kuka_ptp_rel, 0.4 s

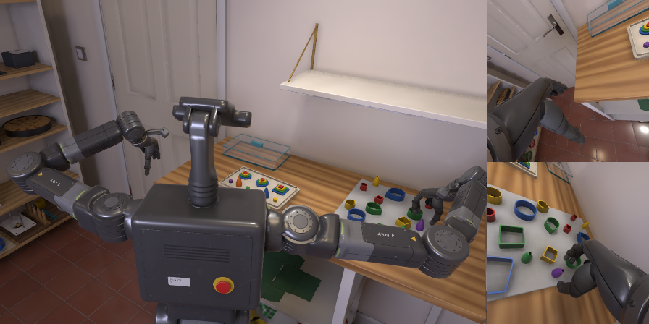R joints 123 98 -103 64 112 -82 -58, 333 -678 65, 0 1 -100, 91 42 1, 47, tips 15 16 124, 24 77 126, 6 78 126, -10 40 66, -22 39 60. L joints 102 68 -76 123 74 -85 55, 446 270 137, 0 0 -100, -100 0 0, 96, tips 15 12 123, 21 -106 124, 4 -106 125, -13 -107 122, -28 -104 102. Torso joints 253. Base. Camera -617 -131 758, 87 5 -49, 8 -100 2

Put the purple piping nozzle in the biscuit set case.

R: PTP_REL {A1 -0.08, A2 -0.12, A3 -0.14, A4 -0.44, A5 0.19, A6 0.03, A7 -0.36}
R: GRIP(46.8)
L: PTP_REL {A1 0.02, A2 -0.08, A3 -0.01, A4 0.01, A5 -0.02, A6 -0.06, A7 0.07}
